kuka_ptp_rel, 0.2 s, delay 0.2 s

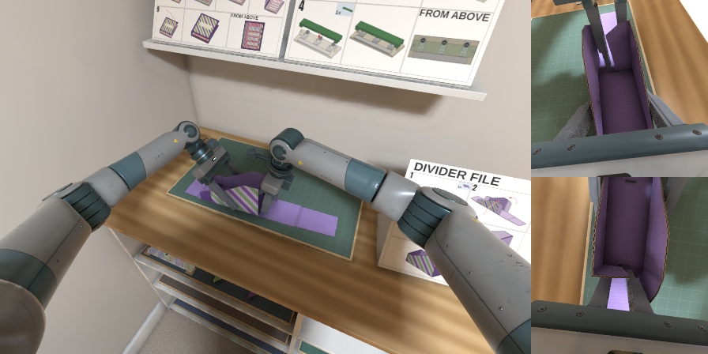R joints 67 5 -76 74 -113 82 -11, 653 104 29, 5 20 -98, 97 -24 0, 27. L joints 56 35 -55 64 -79 84 -84, 676 198 32, -15 -65 -74, -97 23 0, 87. Torso joints 770. Base. Head 10 43. Camera 138 17 650, 71 13 -69, 18 -98 0

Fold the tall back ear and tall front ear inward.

R: PTP_REL {A1 -2.32, A2 4.97, A3 2.26, A4 6.18, A5 -0.73, A6 -2.14, A7 -0.08}
R: GRIP(17.0)
L: PTP_REL {A1 0.04, A2 0.02, A3 0.00, A4 0.09, A5 0.00, A6 0.02, A7 0.10}
L: GRIP(85.0)
